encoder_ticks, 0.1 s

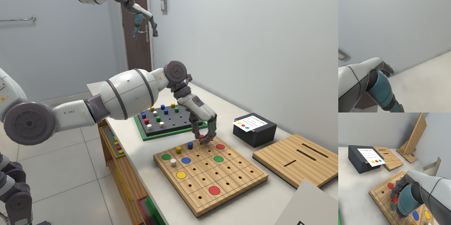R joints 32 29 3 78 -8 -88 68, 678 -635 60, 0 1 -100, 19 -98 -1, 9, tips 22 43 152, 33 72 154, 9 73 154. L joints 102 22 -95 76 59 -65 63, 878 -3 341, 0 0 -100, -100 0 0, 119, tips 22 14 152, 30 -130 154, 6 -130 154. Torso joints 549. Camera 174 -1078 512, 55 69 -47, 77 -64 -3
2416,2378,2083,2937,1958,1046,2818,9,22,43,152,33,72,154,9,73,154,3205,2296,965,2917,2717,1304,2767,119,22,14,152,30,-130,154,6,-130,154,549

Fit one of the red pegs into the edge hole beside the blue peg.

2414,2375,2083,2925,1956,1059,2822,0,22,60,147,32,65,152,8,64,150,3205,2296,965,2917,2717,1304,2767,119,22,14,152,30,-130,154,6,-130,154,548
